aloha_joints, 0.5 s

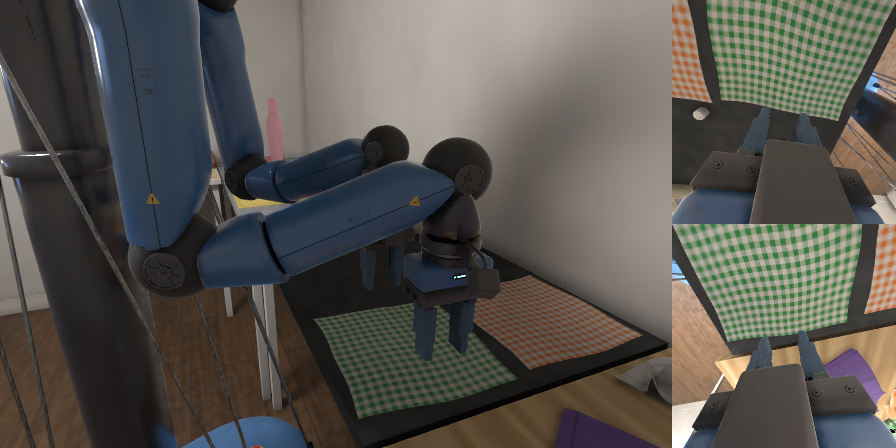R joints 5 -9 120 0 -111 -102, 370 -241 844, 0 0 -100, 99 11 0, 39. L joints -45 5 106 0 -110 -38, 348 -49 844, 0 0 -100, -99 -12 0, 40. Torso joints 687. Base. Camera 164 -630 1151, 17 93 -32, 98 -18 -1
[-0.780, 0.079, 1.846, 0.000, -1.924, -0.670, 0.42, 0.089, -0.155, 2.098, 0.001, -1.939, -1.774, 0.42, 0.687, 0.000, 0.000, 0.000]

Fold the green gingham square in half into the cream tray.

[-0.780, 0.073, 1.815, 0.000, -1.887, -0.670, 0.42, 0.089, -0.162, 2.068, 0.001, -1.902, -1.774, 0.42, 0.687, 0.000, 0.000, 0.000]
